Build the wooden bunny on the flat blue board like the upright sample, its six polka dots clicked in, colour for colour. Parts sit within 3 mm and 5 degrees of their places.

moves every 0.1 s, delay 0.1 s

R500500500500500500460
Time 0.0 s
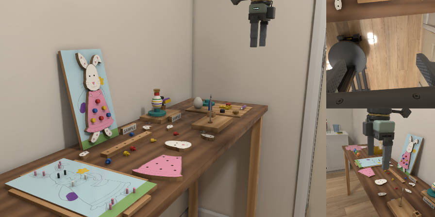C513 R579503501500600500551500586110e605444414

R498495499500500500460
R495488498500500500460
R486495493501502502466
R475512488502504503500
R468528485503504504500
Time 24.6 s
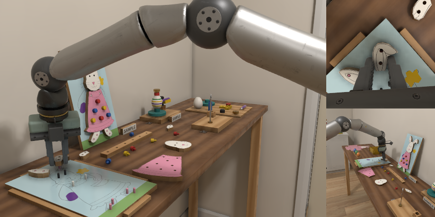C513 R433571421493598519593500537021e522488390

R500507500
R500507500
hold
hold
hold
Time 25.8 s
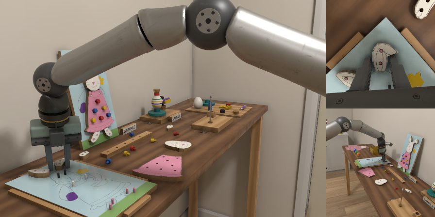C513 R433574421492598519593501537028e521488390

R501483504500499500500
R506479516503493501500
R512481530506486502515e518475514
R518486542508481504500
R519493547508478506500
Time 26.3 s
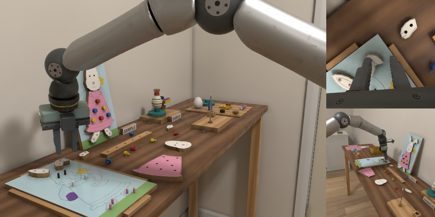C513 R437565431486596524587500550042e526481393

R515501537506482505500
R509507522504489503500
R503507509
hold
R500500501500500500500
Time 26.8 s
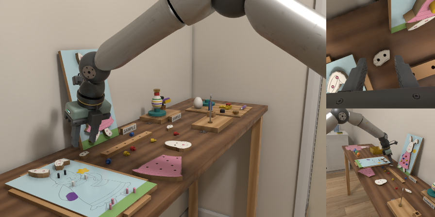C513 R443567445474593527573500569043e535473401

R500500500
R500502500
R499509501
R497516503
R497518503
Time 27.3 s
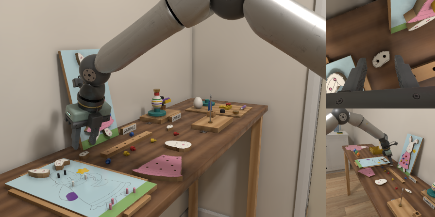C513 R442569445474593527573500569043e534474401

R498517502
R499513501
R500507501
R500503500
R500502500
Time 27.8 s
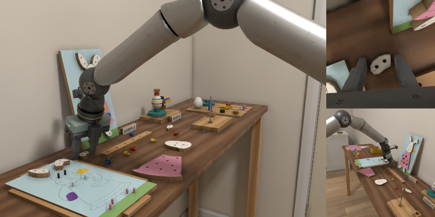C513 R442576446474593527573500569043e531478402

hold
R500500500500500500460
R500500500500500500460
R500500500500500500465
hold
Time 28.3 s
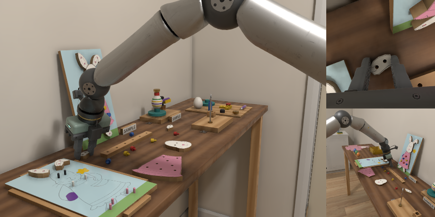C513 R442577446474593527573500569031e531479402

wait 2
R502492497500498500500
R505484493500494500500
R513480482500483500500
R521482470500472500500
R527484463500464500500
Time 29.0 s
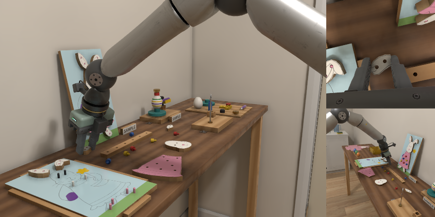C513 R446570440470593522558500581031e536472403

R529488459500460500500
R530491458499458499500
R530493458499458499500
R529495459499458500500
R529497459499457500500e526505532
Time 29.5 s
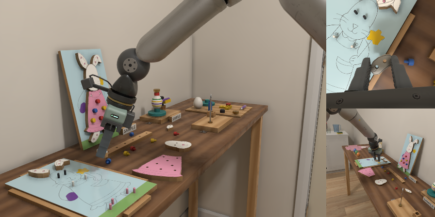C513 R462564417463593495485499599031e556459413

R529499459499457499500e520510531
R528501459499458499500e514513527
R527505460499460500500e507516523
R526509464500463500500e501517519
R519511474500473500500e496515514
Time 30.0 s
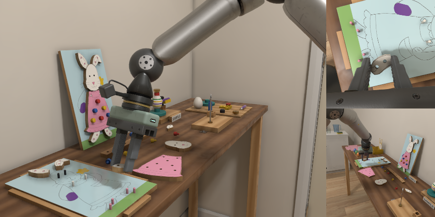C513 R477565395478593470418500558031e566464427

R510512485499484500500e494512508
R505509493499492499500e495507504
Re498503501
hold
hold
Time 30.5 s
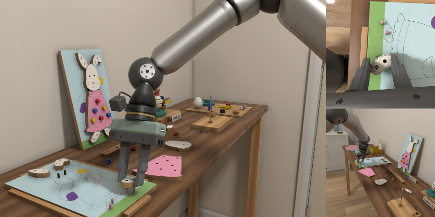C513 R482569389486593465408500538031e565469431

R500501500
R500503501
R500504500
R500503500
R500504500
R500505500
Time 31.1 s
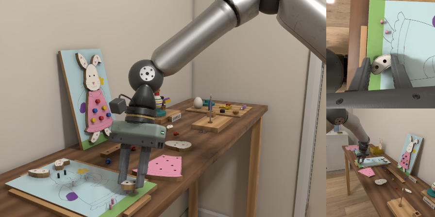C513 R482570389486593465408500538031e564469432

R500507500
R500508500501500500500
hold
R500501500
hold
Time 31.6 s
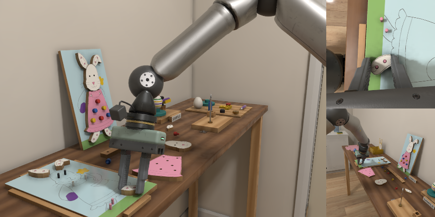C513 R482574389486593466408500538031e563470432

hold
R500500500500500500510
R500500500500500500507
hold
hold
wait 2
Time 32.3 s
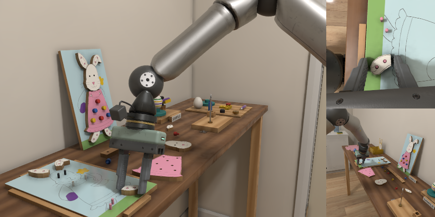C513 R482574389486593466408500538040e563470432

hold
hold
R500492502
R501485505
R504487517501500500500
R506491530502499499497
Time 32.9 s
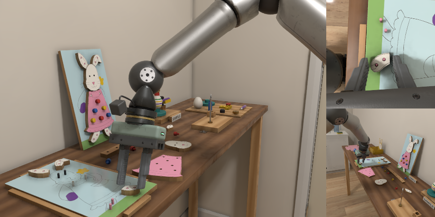C513 R482570390486593466408500538038e565469431

R508493544503497498500
R509494555505497498500
R511495560505497498500
R512496560505496498500e516507514
R511497561505496498500e514509514
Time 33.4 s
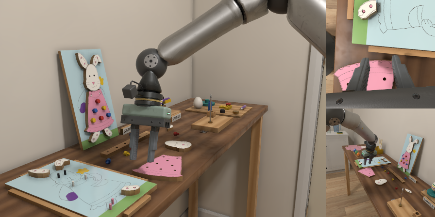C513 R487566415490595472406500534035e573469437

R511498561506497498500e511508511
R511498561506497499500
R511499561506496499500
R512499561506496498500
R511499561506497498500
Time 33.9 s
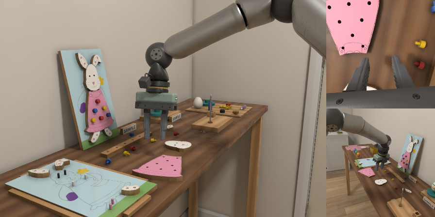C513 R493565450494598481404500527035e579474443

R511500561506497499500
R511500561506496499500
R511501561506496499500
R511502560506497499500e495523512
R511503559506497499500
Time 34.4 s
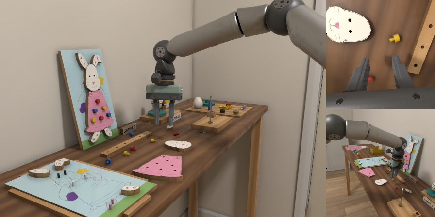C513 R500564484498600491402500520035e579483448

R510505555505497499500
R507506541504498499500
R504507526504498500500
R501504512
R500501503501500500500
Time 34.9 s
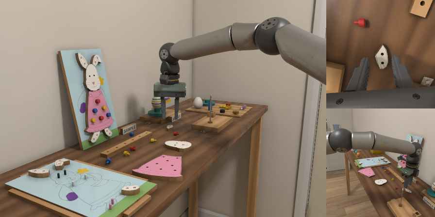C513 R505567509500600499401500515035e574495453

hold
hold
R499509500
R499517500
R499519499
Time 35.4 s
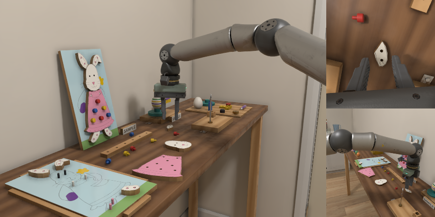C513 R505569510500600500401500515035e574496453

R499517499
R500513500
R500508500
R500503500
R500502500
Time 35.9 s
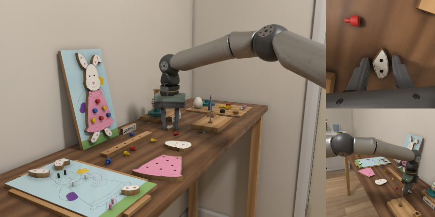C513 R505577510500600500401500515035e574499454

hold
hold
R500500500500500500465
hold
hold
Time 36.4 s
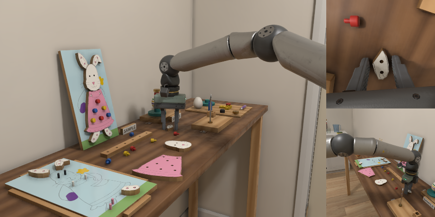C513 R505577510500600500401500515026e574499454

hold
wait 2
R499494495500502500500
R497488488500505500500
R494487475500513500500
R491490462499522500500e505474491
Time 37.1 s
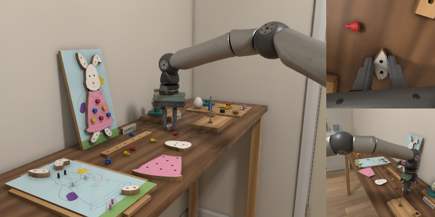C513 R504575507500600500402500519023e574496453

R489491451499530500500e503470487
R487493444500535500500e498466481
R487494441500537500500e493466478
R487494441499538500500e490469475
R487495442499538500500e487472473
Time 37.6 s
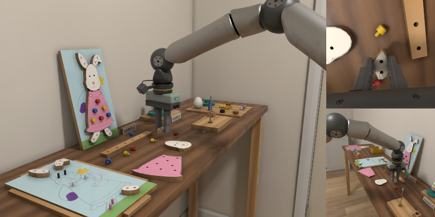C513 R498570480500600501428499570023e574478444

R486496441499538500500e485474472
R486496441499539500500e484476470
R486497442500539500500e483479468
R486497442500539500500
R487497441499539500500
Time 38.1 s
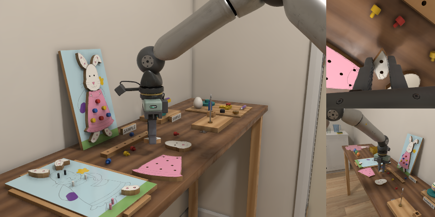C513 R490568447500600501495499600023e566464427

R487498441499539500500
R486498441500539500500
R486499441500539500500
R487499442499539500500
R487500442499539500500e484497469
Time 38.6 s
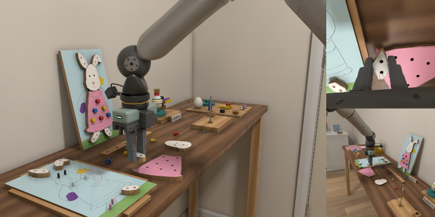C513 R482567414500600501564499576023e556456407

R487501441499538500500
R487503445500536500500
R489504451500533500500
R492506464499525500500
R495507478500515500500
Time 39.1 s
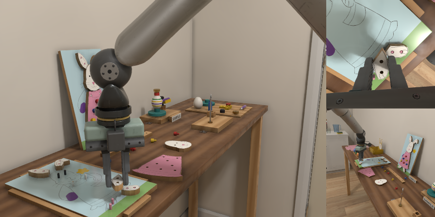C513 R475568383501600500599499517023e547455389

R497504490500507500500
R499501497
hold
hold
R500502500
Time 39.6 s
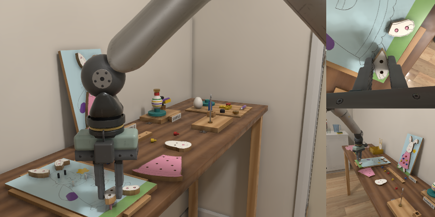C513 R473570378501600500600500502023e545456385

R501503500
R501504500
R500503500
R500504500
R500505500
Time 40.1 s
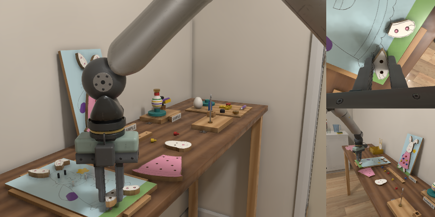C513 R474572377501600500600499502023e544457385

R500507500
R500507500
R500504500
R500501500
hold
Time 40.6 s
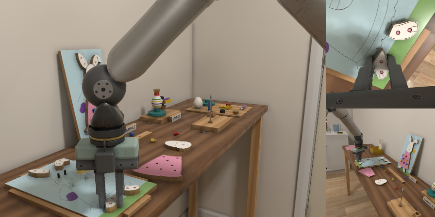C513 R474574377501600500600499502023e543458385

hold
R500501500500500500510
R500501500500500500507
hold
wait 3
R500492501
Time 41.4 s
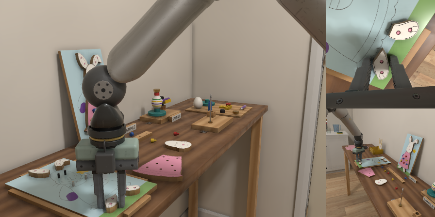C513 R474575377501600500600499502030e542458385

R501484503500501500500
R507483513500503500500
R514486526500504500540
R521488540500506500540e521488516
R526490549500509500540e523488519
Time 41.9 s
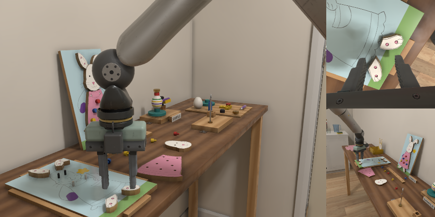C513 R478567386500600500600500498059e548454387

R528493552500510500540
R528496552500510500500
R527500552500509500500
R525503548500508500500
R518506535501507500500
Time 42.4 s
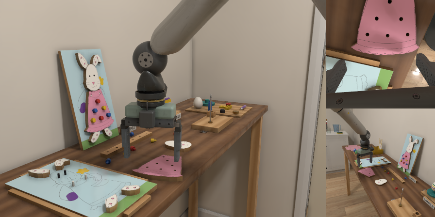C513 R494565414500600499598500479110e560448396

R511508521501504500500
R505506509500502499500
hold
hold
hold
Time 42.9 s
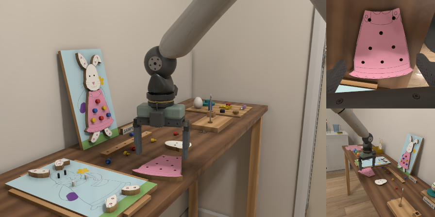C513 R498568422500600500596500474110e562449400

R500508500
R500517499
R500519499
R500517500
R500513500
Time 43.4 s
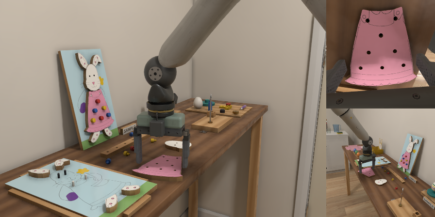C513 R498574422500600500596500474110e559451401

R500508500
R500503500
R500502500
hold
hold
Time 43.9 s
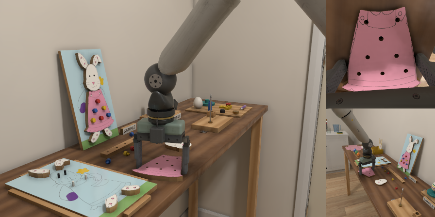C513 R498578422500600500596500474110e556453402

R500500500500500500460
R500500500500500500460
R500500500500500500490
R500500500500500500490
R500500500500500500490
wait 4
R497492498500497500500
R493485494500493501500
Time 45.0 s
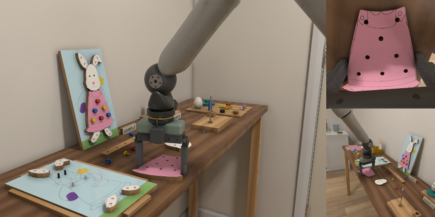C513 R498578422500600500596500474103e556453402

R483482485500482501500e503498498
R474484476500471500500e496502499
R467487471500464499500e489507499
R465490469500461500500e486510500
R465493469500460500500e483512501
